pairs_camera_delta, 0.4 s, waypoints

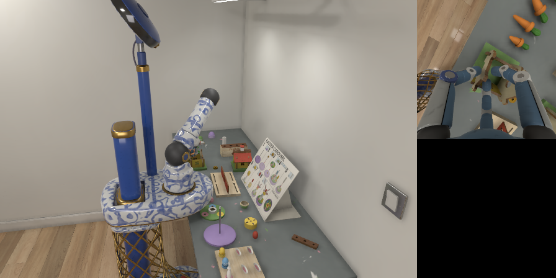R -114 92 1982, -13 76 64, 97 -2 23, 20, tips 0 -19 146, 15 9 146, -15 9 146. Base. Camera 953, -1 -92 -39

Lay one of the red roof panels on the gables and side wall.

position x=+0 y=-6 z=-2 grip=+1 thumb thumb_x=+0 thumb_y=+1 thumb_z=+0 index index_x=+0 index_y=+0 index_z=+1 middle middle_x=-1 middle_y=+0 middle_z=+0 | base forward=+0 left=+0 turn_left=+0.0
